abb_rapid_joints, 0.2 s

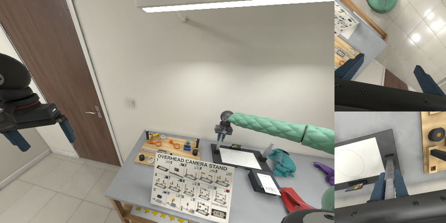R joints 48 80 -62 104 80 -78 53, 644 -613 172, 0 0 -100, 49 87 0, 17. L joints 107 64 -82 136 -68 100 -106, 499 252 538, 0 0 -100, 0 100 0, 110. Torso joints 863. Base. Camera 148 -29 798, 83 -25 -50, -29 -96 0
T_ROB_R: MoveAbsJ [47.6,80.1,-61.7,104.0,80.1,-78.3,52.7], vmax, fine, tool0;
T_ROB_R: g_MoveTo 17.3;
T_ROB_L: MoveAbsJ [107.0,64.5,-82.1,136.2,-68.2,100.4,-105.8], vmax, fine, tool0;
T_ROB_L: g_MoveTo 110.0;
Set_torso [863.4];
Set_base [0.0,0.0,0.0];

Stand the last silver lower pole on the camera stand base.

T_ROB_R: MoveAbsJ [50.0,80.2,-65.0,103.7,80.5,-77.3,52.6], vmax, fine, tool0;
T_ROB_R: g_MoveTo 1.3;
T_ROB_L: MoveAbsJ [107.1,64.5,-82.1,136.1,-68.1,100.4,-105.8], vmax, fine, tool0;
Set_torso [862.2];
